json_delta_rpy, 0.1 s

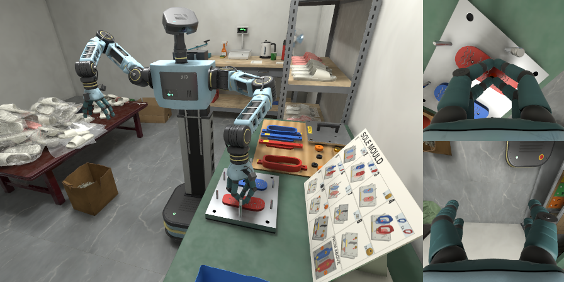R 300 -362 197, 0 0 -100, 0 100 0, 112, tips 19 -66 131, 19 66 131, -19 66 131, -19 -66 131. L 599 381 64, 17 12 -98, 56 -83 0, 0, tips 19 7 130, 19 -6 131, -19 -8 130, -19 5 130. Base. Camera 1185 431 603, -85 -22 -48, -23 97 -3

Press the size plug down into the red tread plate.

{"left": {"position": {"x": -0.1, "y": -0.2, "z": -1.1}}}
